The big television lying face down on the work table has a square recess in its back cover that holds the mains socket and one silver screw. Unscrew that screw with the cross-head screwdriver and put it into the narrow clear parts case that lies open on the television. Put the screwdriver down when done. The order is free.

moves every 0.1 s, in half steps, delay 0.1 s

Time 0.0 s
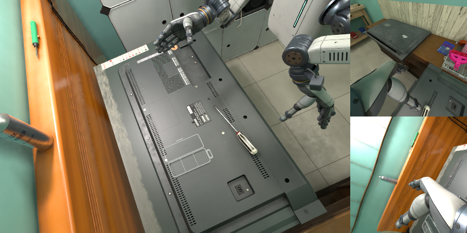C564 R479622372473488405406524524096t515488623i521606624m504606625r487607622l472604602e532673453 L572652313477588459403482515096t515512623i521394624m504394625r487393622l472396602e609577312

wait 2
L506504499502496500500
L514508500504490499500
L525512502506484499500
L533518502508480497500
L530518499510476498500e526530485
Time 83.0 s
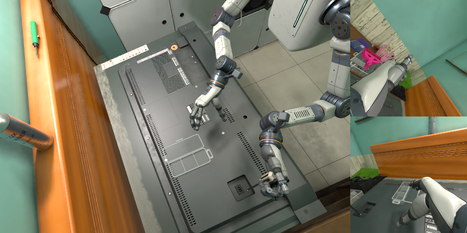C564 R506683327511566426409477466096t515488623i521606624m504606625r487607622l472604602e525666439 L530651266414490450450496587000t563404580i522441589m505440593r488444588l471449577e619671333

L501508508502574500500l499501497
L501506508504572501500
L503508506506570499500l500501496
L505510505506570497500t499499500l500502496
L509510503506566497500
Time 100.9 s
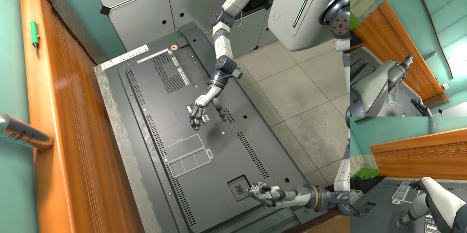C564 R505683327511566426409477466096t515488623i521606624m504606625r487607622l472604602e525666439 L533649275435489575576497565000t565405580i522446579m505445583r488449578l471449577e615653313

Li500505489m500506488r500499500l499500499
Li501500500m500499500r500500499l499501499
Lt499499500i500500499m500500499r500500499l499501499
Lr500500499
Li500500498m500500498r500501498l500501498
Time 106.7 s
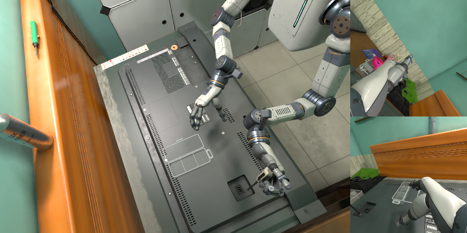C564 R506683327511566426409477466096t515488623i521606624m504606625r487607622l472604602e525666439 L531651264431489429429497570000t564405580i522442589m505440593r488445588l469449576e609675336

L497508507504572501500
L501508506504574501500
L501508508504574501500
L503508508504572499500l499502497
L503508506504572499500t499498500l500502497
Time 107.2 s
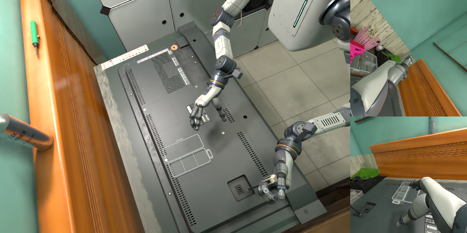C564 R506683327511566426409477466096t515488623i521606624m504606625r487607622l472604602e525666439 L529650269401489488488497599000t564405580i522442589m505440593r488445588l469449577e634660327

L507508505506568499500l500502496
L509510503506564497500l500503497
L507512503506560497500l500503496
L506512501506556499500t494497500l500504496e452496468
L508512501508552497500t493497500l500505496e445492465
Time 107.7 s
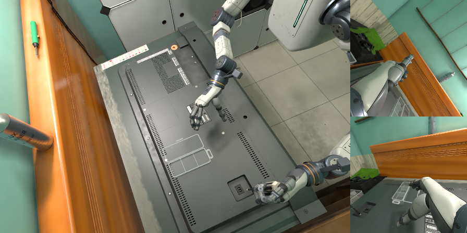C564 R506683327511566426409477466096t515488623i521606624m504606625r487607622l472604602e525666439 L530649273412490546547498589000t566405580i522442589m505440593r488445588l468448577e627658321

L508512499506544497500l499504495e447482462
L506510499504536497500t498499500l498504496
L504510497504528497500l496501496
L504510497504520497500l496501496
Lt499500500l496501496
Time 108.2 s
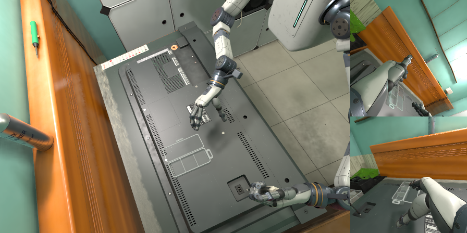C564 R505683327511566426409477466096t515488623i521606624m504606625r487607622l472604602e525666439 L532649274433489573574498567000t563403580i522442589m505440593r488445588l471451576e616653313

L502510498t500500499l496500496
Ll496500496
Lt501501500l496500496
Lt501501500i500505490m500506488r500506489l498499499
Ll499498499
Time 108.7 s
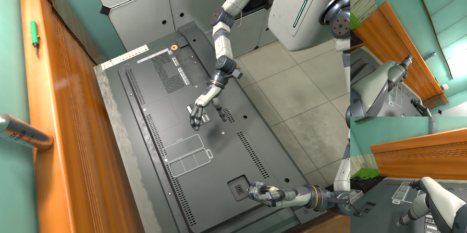C564 R506683327511566426409477466096t515488623i521606624m504606625r487607622l472604602e525666439 L533649275435488575575497566000t563404580i522442588m505441592r488445587l472451576e615653313

Lt501500500i500506489m500506488r500506489l499499499
Li500506489m500506488r500505488l500500499
Lr500500501
Li500500499m500499500r500500499
Li500500499m500500499r500500499l500501499
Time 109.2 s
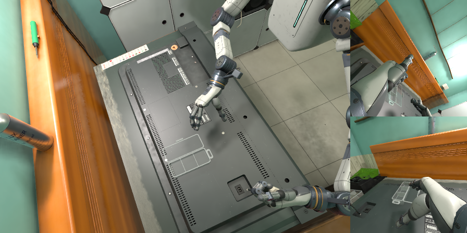C564 R505683327511566426409477466096t515488623i521606624m504606625r487607622l472604602e525666439 L533649275435488575576497565000t565405580i522451574m505450575r488452576l471449576e615653313

Lr500500499
Lm500500498r500500498
Lm500500498r500501498l500501498
hold
Li500501497m500501497r500501497
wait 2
L495510497499486496500m500501497
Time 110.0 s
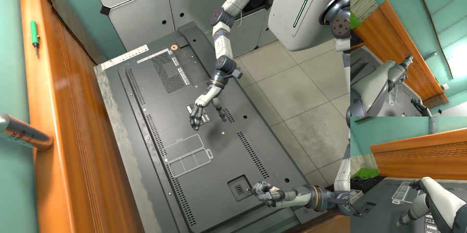C564 R505683327511566426409477466096t515488623i521606624m504606625r487607622l472604602e525666439 L533649275435489575576497565000t565405580i522450574m505450575r488453576l471450576e615653313

L493510497499470496500e534532535
L495512495500454498500
L494512491500442498500i500501497m500500497r500501497e559538557
L496512490500436498500m500500497l500501499e560524553
L496512490498436500500e550512542
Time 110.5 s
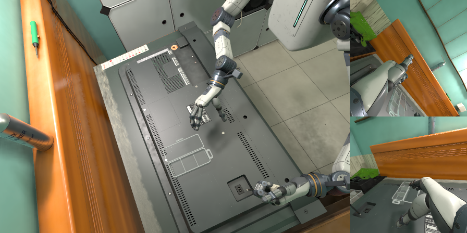C564 R506683327511566426409477466096t515488623i521606624m504606625r487607622l472604602e525666439 L530649273412490547547496588000t565405580i522452573m505451575r488454574l471451576e629661324

L496510490498436500500i500501497m500500497r500501497
L498508490498438502500m500500497l500501498
L502508489499440504500i500500497m500500497e510482490
L502508489500436502500i500500497m500500496r500500497e481520505
L502508486500422500500i500500497e433576538
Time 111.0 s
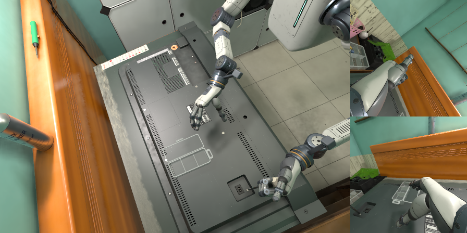C564 R506683327511566426409477466096t515488623i521606624m504606625r487607622l472604602e525666439 L529650270401489499500497600000t566405580i522454572m505454573r488456573l471452575e636656325

L502510486500410500500i500500497m500500496r500500497l500501499e386602558
L502510487500406500500i500500497r500500497
L502510487498404500500
L502508489498408500500i500500496m500499496r500500497l500501499
L503508493498412502500m500499496r500500497
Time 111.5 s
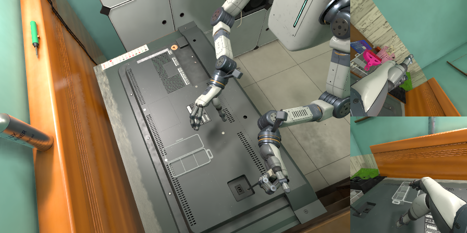C564 R506683327511566426409477466096t515488623i521606624m504606625r487607622l472604602e525666439 L531650263436489424424496565000t566405579i522456571m505456571r488458571l471453574e598676338

L506508497498422502500l500501499
L504508499498432502500m500499496r500500497l500501499e386462499
L504506497498446502500
L504506499498458502500i501499496m500499496r500500497
L502506502498474502500l500501499
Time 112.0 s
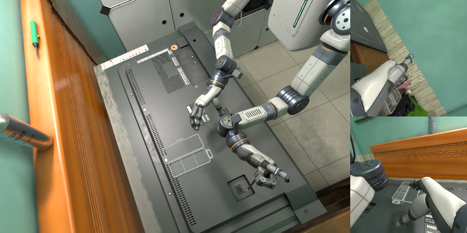C564 R506683327511566426409477466096t515488623i521606624m504606625r487607622l472604602e525666439 L535651261489490401401496511000t566405579i522457570m505457570r489459569l471454573e571668339

Lm500499496r500500497
Li500499496
Ll500501499
hold
Li500497502m500497502r500498503l500499500
Li500492511m500493512r500492511l500496501
Li500486515m500487519r499489514l499494502
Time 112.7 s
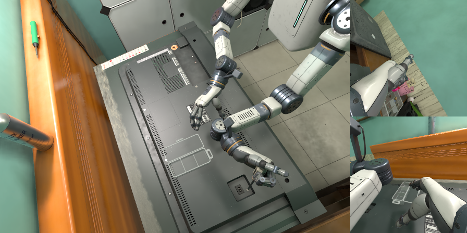C564 R506683327511566426409477466096t515488623i521606624m504606625r487607622l472604602e525666439 L535651262495490401400497505000t567405579i522457570m505457571r489459570l471455573e569667339

Li500488514m500485518r499487513
Lt497499500r500492509
Li500496503r500497504l500498500
Lr500499502
Lt498499500
